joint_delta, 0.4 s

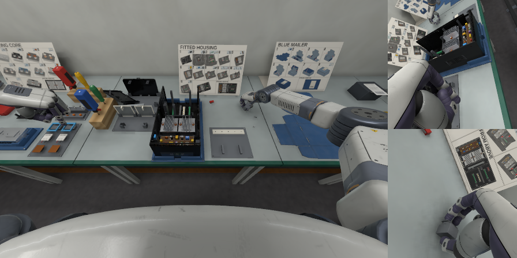R joints 73 41 -96 60 75 -30 -6, 722 -327 18, 13 -22 -97, 87 50 0, 25, tips 15 27 124, 24 66 125, 6 68 125, -10 40 67, -22 39 60. L joints 54 98 -49 105 129 -76 -63, 391 429 276, 1 -1 -100, -35 94 -1, 0, tips 21 -44 80, 17 -48 125, 6 -43 74, -10 -40 66, -22 -38 60. Torso joints 678. Base. Head 0 54. Camera 123 0 613, 58 0 -81, 0 -100 0

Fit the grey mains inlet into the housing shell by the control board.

R500500500500500500500481t500500500i500498499m500493500l500500500 Lt500500500i500500500m500500500r500500500l500500501 B500500500 E500500
